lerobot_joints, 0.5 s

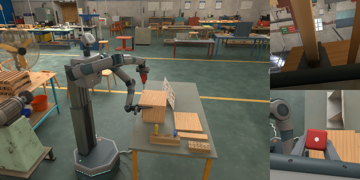R joints 111 -10 -110 81 -55 43 161, 525 308 464, -6 49 -87, 99 11 -1, 42. L joints 37 28 -96 88 120 95 -62, 648 205 199, 95 24 19, -25 97 -1, 18. Torso joints 889. Base. Camera 1195 -1412 1220, -37 82 -44, 91 41 -1
{"right_j1.pos": 110.8, "right_j2.pos": -9.7, "right_j3.pos": -109.9, "right_j4.pos": 80.6, "right_j5.pos": -54.6, "right_j6.pos": 43.4, "right_j7.pos": 160.6, "right_grip.pos": 33, "left_j1.pos": 37.5, "left_j2.pos": 28.4, "left_j3.pos": -95.9, "left_j4.pos": 88.0, "left_j5.pos": 119.8, "left_j6.pos": 94.7, "left_j7.pos": -62.4, "left_grip.pos": 14, "t1.pos": 889.2, "forward.pos": 0.0, "left.pos": 0.0, "turn_left.pos": 0.0}

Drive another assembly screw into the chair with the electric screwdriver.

{"right_j1.pos": 110.8, "right_j2.pos": -10.2, "right_j3.pos": -111.2, "right_j4.pos": 81.1, "right_j5.pos": -55.5, "right_j6.pos": 41.5, "right_j7.pos": 162.3, "right_grip.pos": 25, "left_j1.pos": 37.4, "left_j2.pos": 28.6, "left_j3.pos": -96.0, "left_j4.pos": 87.9, "left_j5.pos": 119.5, "left_j6.pos": 94.7, "left_j7.pos": -61.9, "left_grip.pos": 0, "t1.pos": 889.0, "forward.pos": 0.0, "left.pos": 0.1, "turn_left.pos": 0.0}
